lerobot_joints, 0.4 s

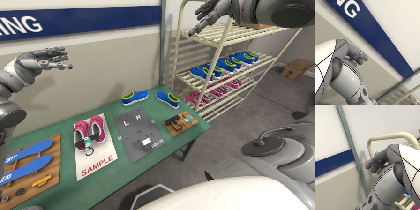R joints 28 97 28 132 -109 79 -70, 480 -310 570, 73 44 -52, 65 -70 31, 83, tips 11 1 134, 25 101 136, 6 101 135, -11 101 131. L joints 34 42 -10 134 41 -53 109, 617 136 472, 26 -96 -7, -96 -25 -7, 104, tips 9 10 133, 25 -112 135, 7 -113 135, -11 -113 131. Torso joints 725. Base. Camera 129 -32 625, 65 -26 -72, -38 -93 0
{"right_j1.pos": 28.4, "right_j2.pos": 97.3, "right_j3.pos": 27.6, "right_j4.pos": 132.0, "right_j5.pos": -108.7, "right_j6.pos": 79.1, "right_j7.pos": -70.3, "right_grip.pos": 80, "right_thumb_x.pos": 10.5, "right_thumb_y.pos": 1.4, "right_thumb_z.pos": 134.0, "right_index_x.pos": 24.7, "right_index_y.pos": 100.7, "right_index_z.pos": 135.5, "right_middle_x.pos": 6.4, "right_middle_y.pos": 101.1, "right_middle_z.pos": 135.3, "right_ring_x.pos": -11.3, "right_ring_y.pos": 101.0, "right_ring_z.pos": 131.3, "left_j1.pos": 34.1, "left_j2.pos": 41.6, "left_j3.pos": -9.8, "left_j4.pos": 134.0, "left_j5.pos": 40.7, "left_j6.pos": -53.4, "left_j7.pos": 109.5, "left_grip.pos": 100, "left_thumb_x.pos": 8.8, "left_thumb_y.pos": 9.9, "left_thumb_z.pos": 133.1, "left_index_x.pos": 24.9, "left_index_y.pos": -112.5, "left_index_z.pos": 134.8, "left_middle_x.pos": 6.5, "left_middle_y.pos": -112.5, "left_middle_z.pos": 135.3, "left_ring_x.pos": -11.4, "left_ring_y.pos": -113.1, "left_ring_z.pos": 131.3, "t1.pos": 724.6, "forward.pos": 0.0, "left.pos": 0.0, "turn_left.pos": 0.0}

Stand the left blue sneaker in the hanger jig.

{"right_j1.pos": 29.8, "right_j2.pos": 96.0, "right_j3.pos": 23.9, "right_j4.pos": 131.7, "right_j5.pos": -104.7, "right_j6.pos": 75.2, "right_j7.pos": -65.7, "right_grip.pos": 81, "right_thumb_x.pos": 10.9, "right_thumb_y.pos": 1.0, "right_thumb_z.pos": 133.3, "right_index_x.pos": 24.7, "right_index_y.pos": 101.0, "right_index_z.pos": 135.1, "right_middle_x.pos": 6.5, "right_middle_y.pos": 101.3, "right_middle_z.pos": 135.3, "right_ring_x.pos": -11.3, "right_ring_y.pos": 100.8, "right_ring_z.pos": 131.3, "left_j1.pos": 34.1, "left_j2.pos": 41.6, "left_j3.pos": -9.8, "left_j4.pos": 134.0, "left_j5.pos": 40.7, "left_j6.pos": -53.4, "left_j7.pos": 109.5, "left_grip.pos": 100, "left_thumb_x.pos": 8.8, "left_thumb_y.pos": 9.9, "left_thumb_z.pos": 133.1, "left_index_x.pos": 24.9, "left_index_y.pos": -112.5, "left_index_z.pos": 134.8, "left_middle_x.pos": 6.5, "left_middle_y.pos": -112.5, "left_middle_z.pos": 135.3, "left_ring_x.pos": -11.4, "left_ring_y.pos": -113.1, "left_ring_z.pos": 131.3, "t1.pos": 724.5, "forward.pos": 0.0, "left.pos": 0.0, "turn_left.pos": 0.0}
